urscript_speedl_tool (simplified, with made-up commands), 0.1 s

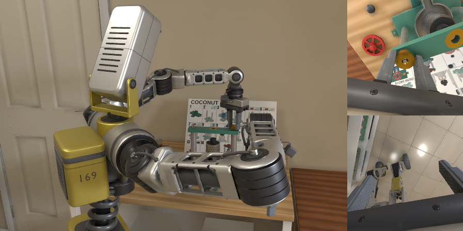R 205 505 837, 0 100 0, 37 0 -93, 110. L 230 485 1380, 0 100 1, -66 -1 75, 31. Base. Camera 720, -1 30 95, 100 3 0

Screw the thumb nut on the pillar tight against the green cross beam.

right: speedl(in_tool([0.000, 0.000, 0.000, 0.00, 0.00, 0.00]), a=5)
right: rq_move(0)
left: speedl(in_tool([0.000, 0.000, 0.000, 0.02, -0.01, 2.10]), a=5)
left: rq_move(208)
set_base([0.000, 0.000, 0.00])
